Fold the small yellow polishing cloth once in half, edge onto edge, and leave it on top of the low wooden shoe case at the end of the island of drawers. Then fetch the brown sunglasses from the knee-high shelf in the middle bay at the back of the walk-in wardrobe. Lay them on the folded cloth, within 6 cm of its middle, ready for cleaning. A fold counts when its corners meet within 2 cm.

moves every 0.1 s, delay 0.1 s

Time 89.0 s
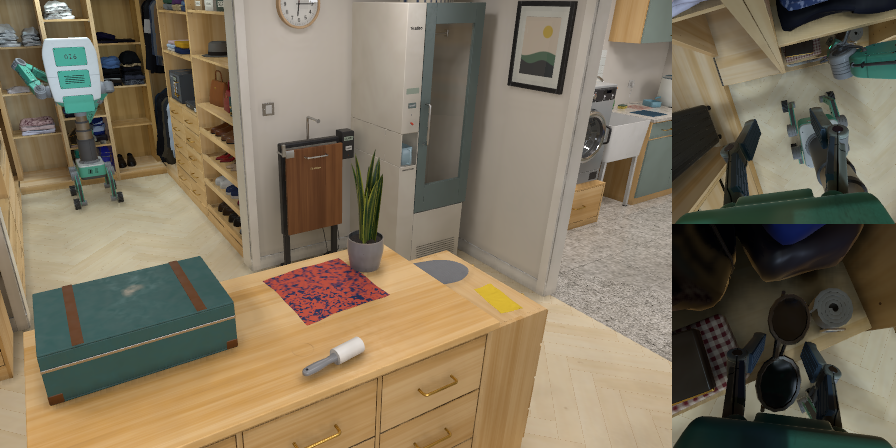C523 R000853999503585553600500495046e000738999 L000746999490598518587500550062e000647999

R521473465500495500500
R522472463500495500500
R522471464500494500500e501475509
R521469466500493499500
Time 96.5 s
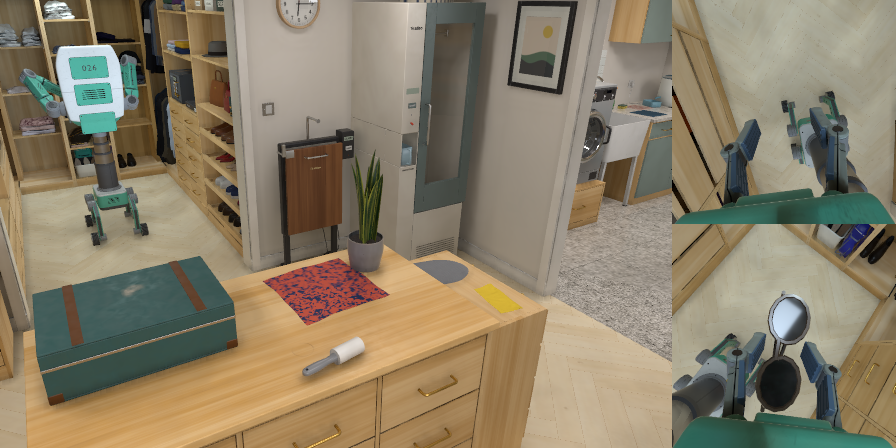C523 R000746999456585531558500581046e063627999 L000746999490598518587500550062e000647999

B452498501
B456498501
B460498500
B463498500
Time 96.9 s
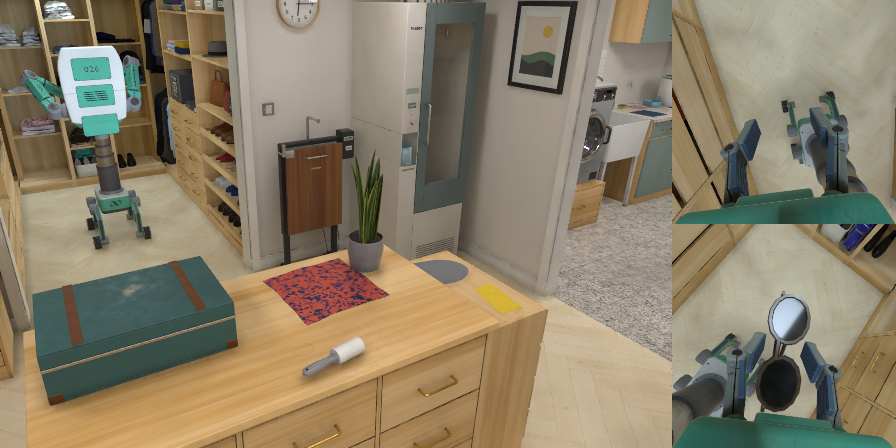C523 R007746999456585531558500582046e073627999 L000746999490598518587500550062e000647999

B466498500
B471498500
B475499500
B479499500
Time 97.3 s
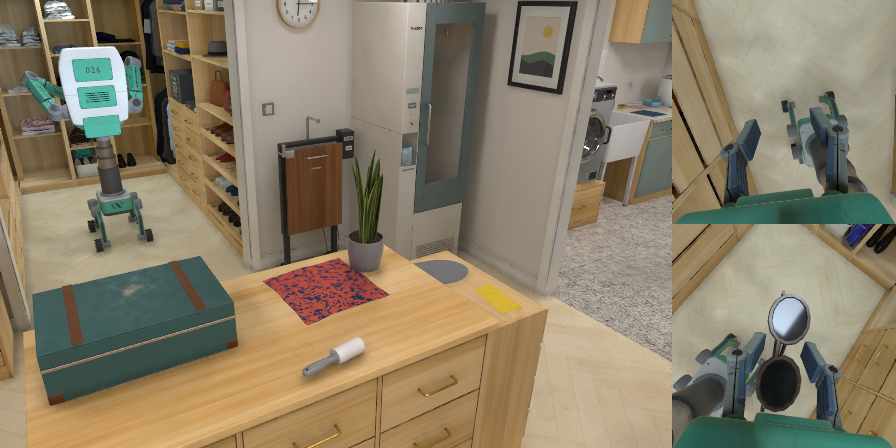C523 R014746999456585530558500582046e080627999 L000746999490598518587500550062e000647999

B483499500
B488500500
B492500500
B496500500
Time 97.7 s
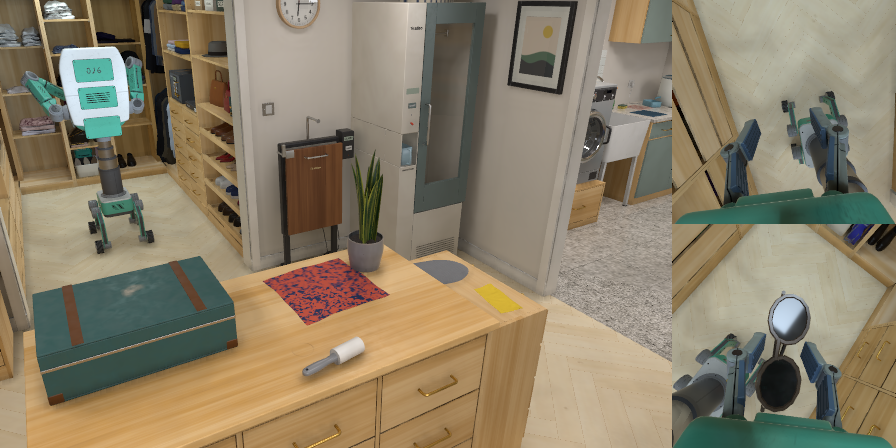C523 R017746999456585530558500582046e083627999 L000746999490598518587500550062e000647999

B497500500
B495500500
B491500500
B486500501
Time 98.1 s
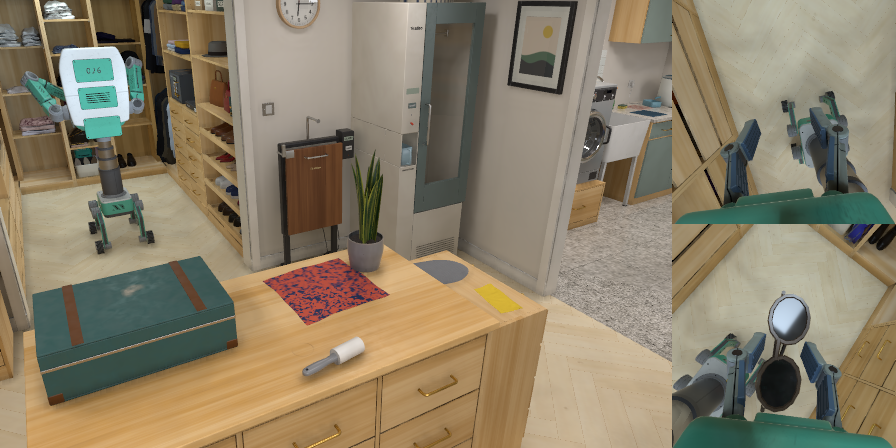C523 R018746999457585530558501582046e084627999 L000746999490598518587500550062e000647999

B481500501
B476500501
B472501502
B467501502
